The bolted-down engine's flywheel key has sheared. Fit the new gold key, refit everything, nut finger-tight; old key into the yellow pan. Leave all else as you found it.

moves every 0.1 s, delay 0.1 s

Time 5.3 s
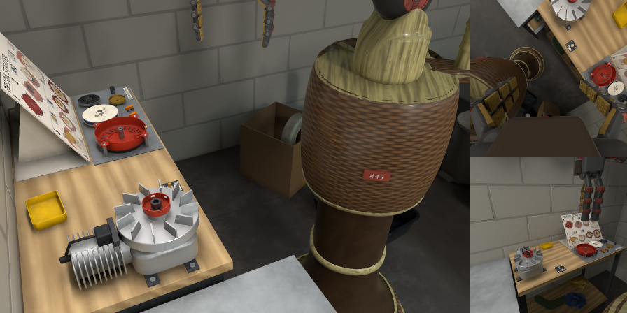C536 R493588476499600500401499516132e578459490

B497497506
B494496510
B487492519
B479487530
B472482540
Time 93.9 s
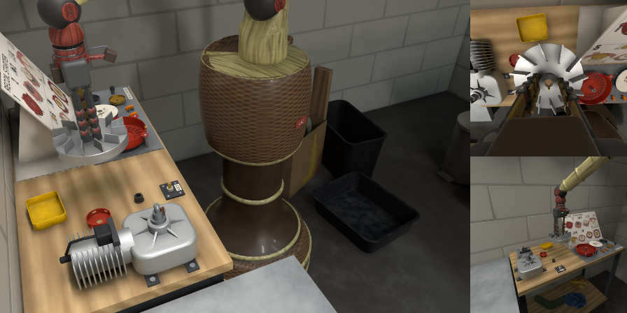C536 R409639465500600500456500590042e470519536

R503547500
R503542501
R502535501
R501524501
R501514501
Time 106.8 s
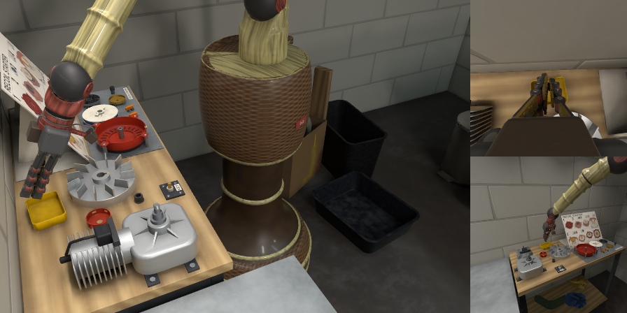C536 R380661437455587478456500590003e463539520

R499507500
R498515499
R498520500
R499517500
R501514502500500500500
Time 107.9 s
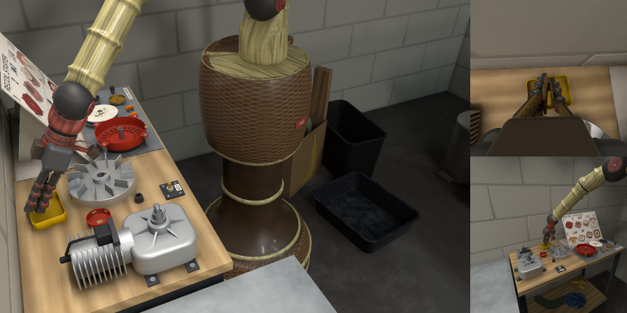C536 R380671436455587478456500590003e461546517

hold
hold
hold
hold
hold
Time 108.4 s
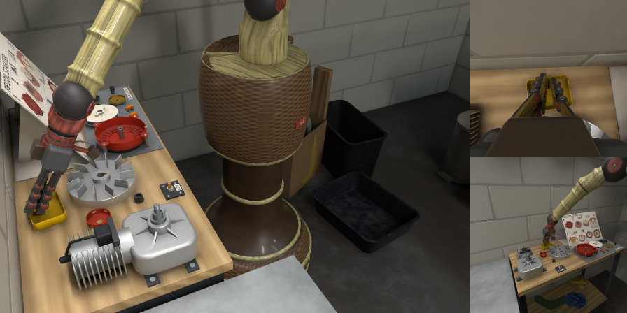C536 R379671436455587478456500590013e461546517

hold
R501494501
R501488501
R501478501
R501469502
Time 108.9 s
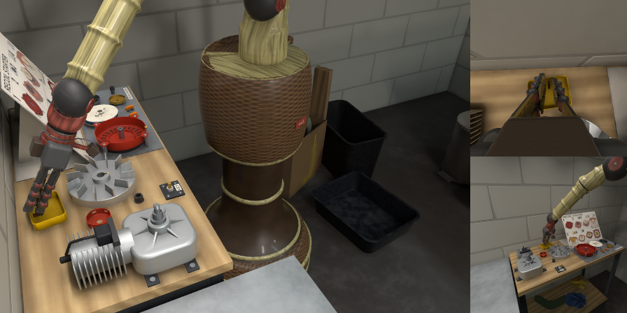C536 R380668436455587478456500590014e461545518

R510467505499500501500
R527474510499500503500
R541483514498500505500
R548492516497500507500
R551499517497500507500
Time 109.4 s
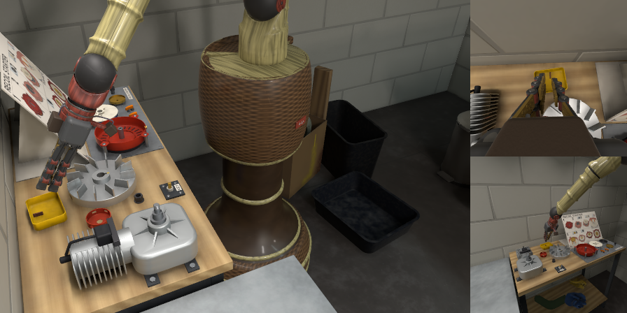C536 R392656440450583475456500590014e471532524

R551501517497501506500
R550500517497501506500
R550501518498500506500e533498515
R550501518498500506500
R550501517497501506500
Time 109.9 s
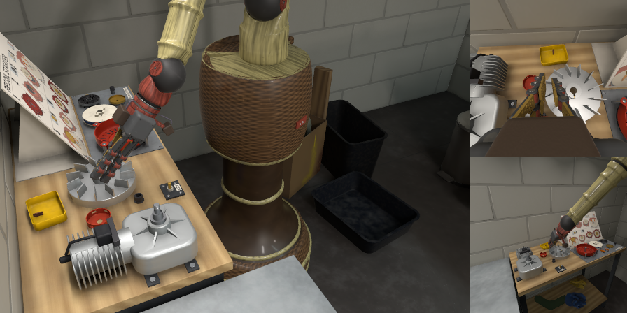C536 R420656449440574471456500590014e491530535

R550500517497501506500
R551500518497500506500
R550500518497500506500
R550500518498500506500
R545504516498500506500
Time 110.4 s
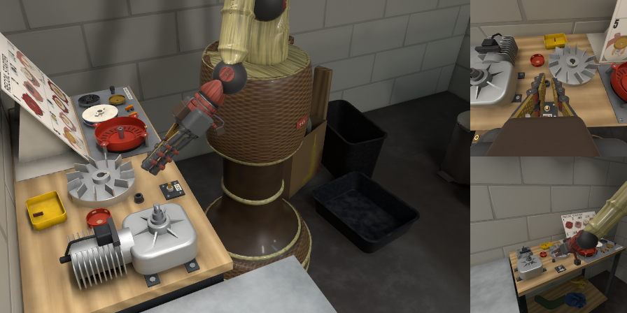C536 R448657459431565467457500590014e507531546

R538512513498500505500
R524518508498501504500
R508521503
R499517501
hold
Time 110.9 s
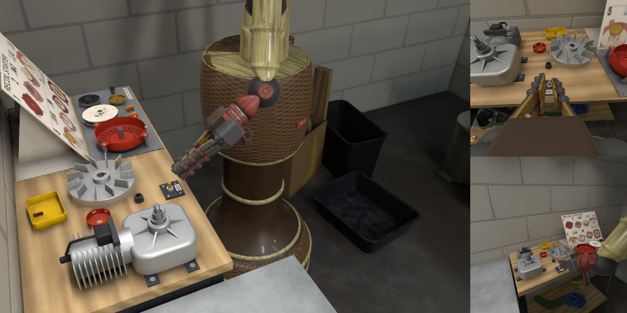C536 R462665463426558465457500590014e516538546

R500499502
hold
hold
hold
hold
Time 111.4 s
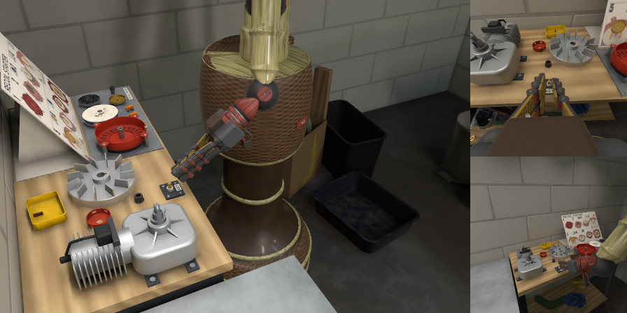C536 R462666463427558465457500590014e515539545

hold
hold
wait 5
R495503500
R492506498500499500500
R492506498
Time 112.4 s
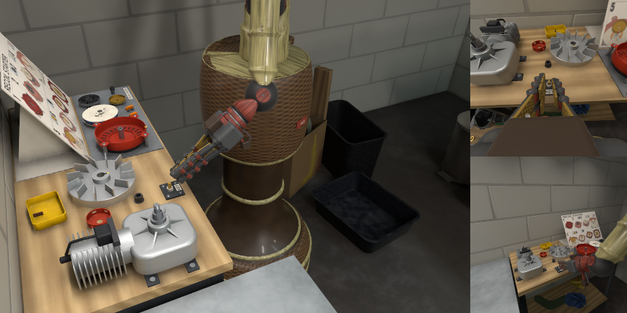C536 R460668462427559465457500590014e515540545

R494503499
R496502500
R496501500
R496501500
R496501499
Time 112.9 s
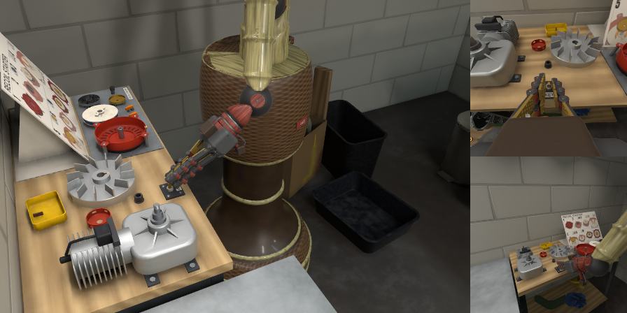C536 R458670461427559465456500590014e513542543

hold
hold
hold
R500498502500500500486
hold
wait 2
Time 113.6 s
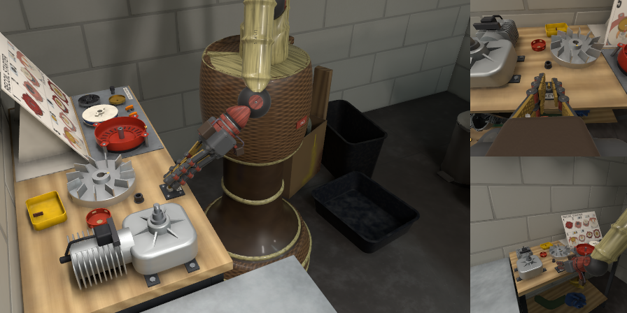C536 R457671461427559465456500590014e513543543

hold
hold
hold
hold
hold
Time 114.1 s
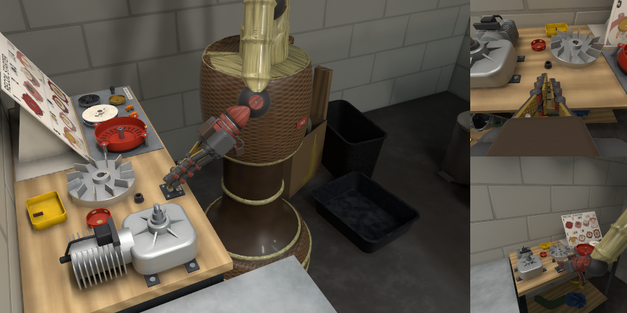C536 R457671461427559465456500590004e513543543

hold
R500497501
R500493501
R500490501
R500489501
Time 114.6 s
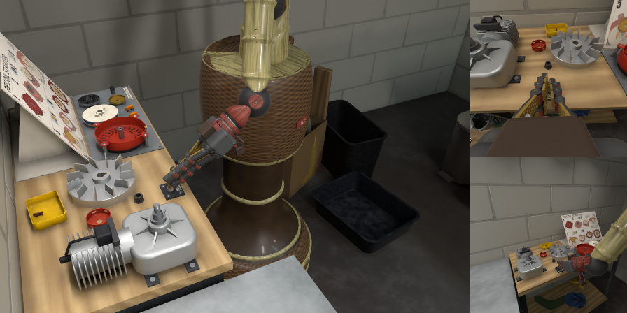C536 R457670461427559465456500590003e513542543

R500485501
R500477500
R503469490499500503500
R508466475496500508500
R513469462494500511500
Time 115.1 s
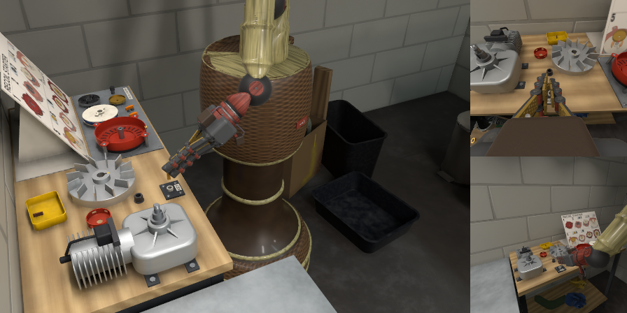C536 R457660459426557464456500590003e514537546

R516474455494500511500
R516481452496500509500
R516490451
R515496452
R513498453
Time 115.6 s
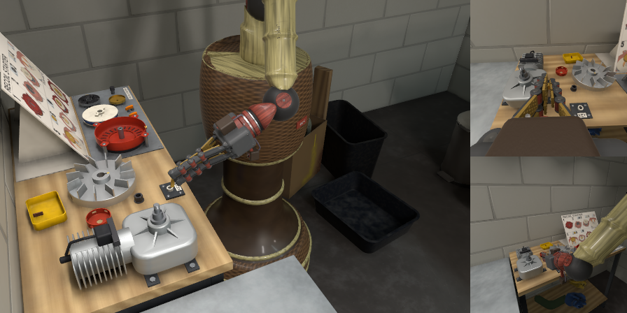C536 R466649435418542461457499590003e520543533

R505499461
R492500476
R485500489
R487499496
R493498499499499500500
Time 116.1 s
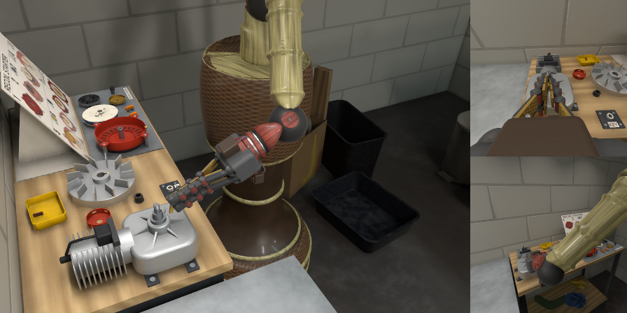C536 R466649417418542461457500590003e520550522

R497498500
R499498501
hold
hold
hold
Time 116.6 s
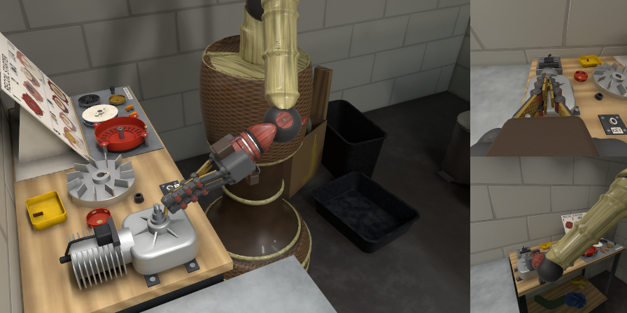C536 R464649416419542460456500590003e519550522

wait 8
R500498502499500499500
R499498502498500499500
Re499491491
Re499491489
hold
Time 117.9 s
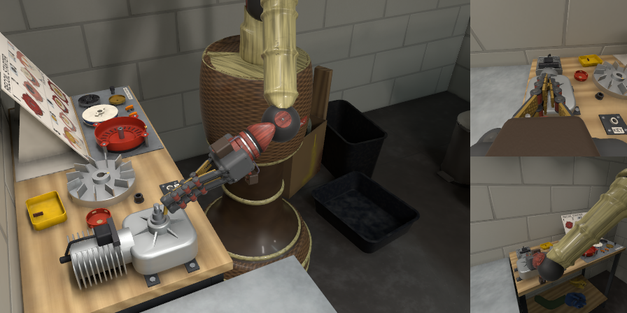C536 R464649416419542459456502590003e519549522

R499499502
R498498501499500500500
hold
R499498501
R499498501
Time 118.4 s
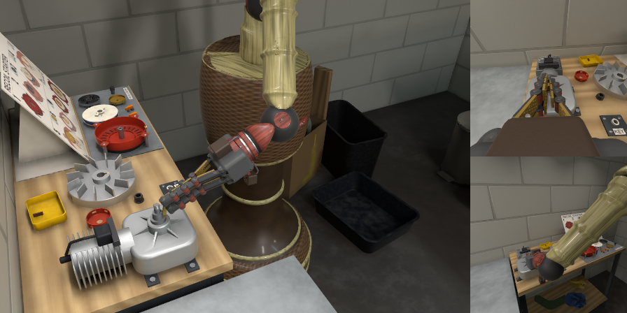C536 R463649416419542459456503590003e518548521

R498498500
R498498500
R498498501
R498498501
hold
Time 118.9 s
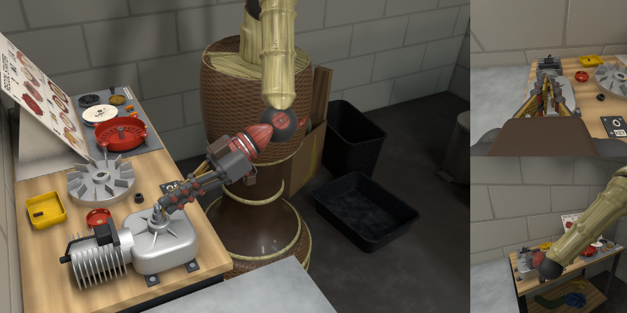C536 R463649415419542459456503590003e518548520

R497498500
R497499500
hold
R498499501
hold
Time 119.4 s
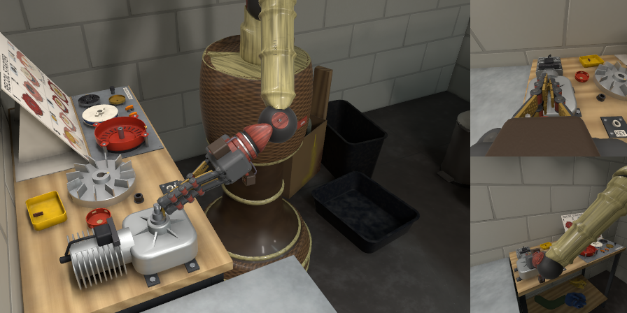C536 R462649415419542459456503590003e518549520

hold
hold
hold
R498499501500500500510
R498499501500500500508
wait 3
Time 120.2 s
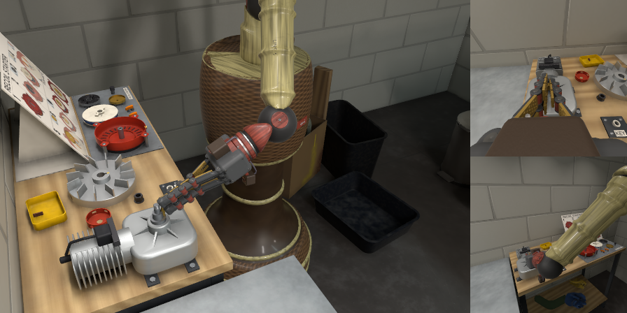C536 R462649415419543459456503590004e518548520

hold
hold
hold
R502497503
R505495504
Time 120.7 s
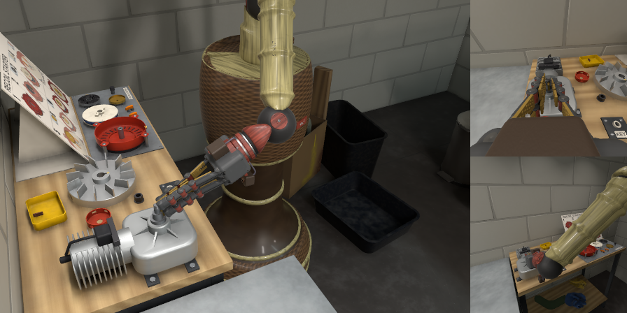C536 R462650415419542459456503590014e518549520

R507494505
R507493505
R505493504502500496500
R502493503505500491500
R499491502507500487500
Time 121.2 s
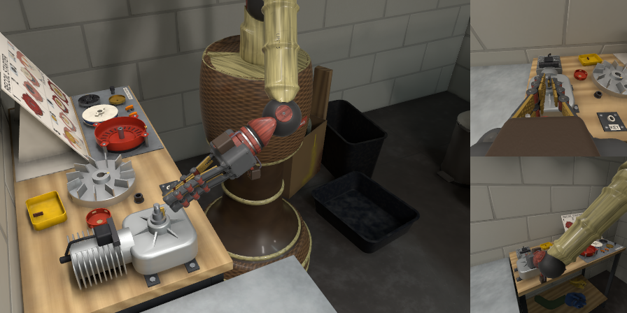C536 R465647417421546460456503590014e519546522

R499492502509500484500
R499490500509500483500
R498490500509500483500
R498491501508501484500
R499492501507501486500
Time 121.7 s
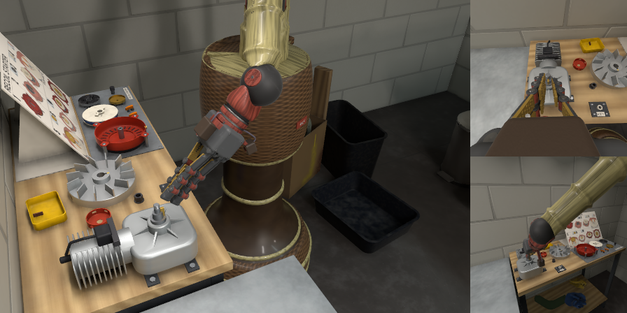C536 R464643417438572469456501590014e514533524

R499493501506500490500
hold
R500498502
R500499502500500499500
R500498502
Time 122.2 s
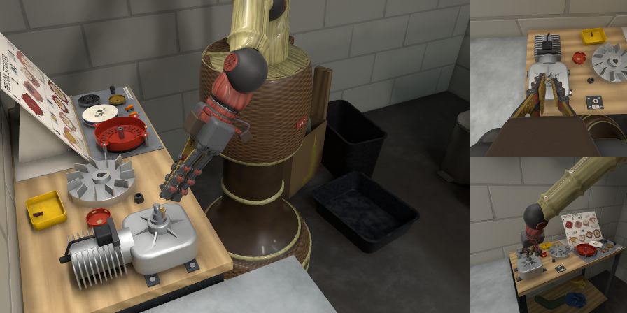C536 R464642416447581474456500590014e510529522

hold
hold
hold
R494500507500500499540
R487503513501500496540
R477506522503500493540
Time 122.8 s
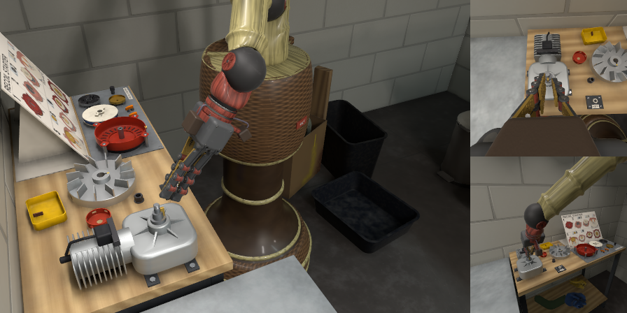C536 R463642417448581475456500590014e509528523

R469507528504500491540
R464509533505500489540
R463510535506500488538
R463511535506500488500
R463511535505500489500
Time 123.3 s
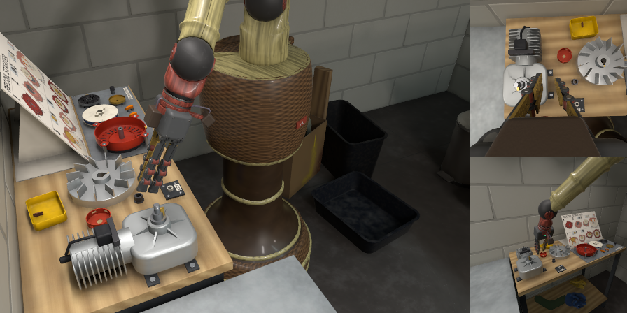C536 R447647432463591482456500590033e498524527

R462510536505500489500
R462510536506501488500
R462510535506501488500
R463511535506500489500
R465510533505500490500
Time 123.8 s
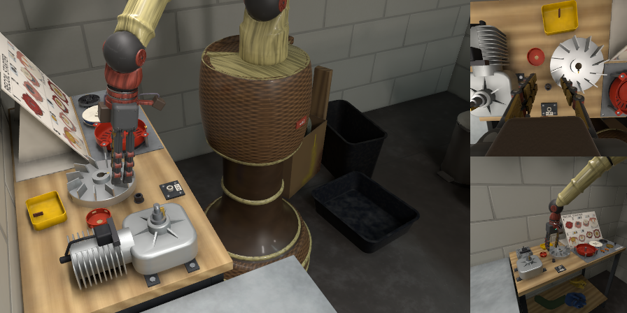C536 R426654450484598492456500590055e481525530

R467508530505500491500
R475506524504500493500
R484504517502500495500
R493501509501500498500
hold
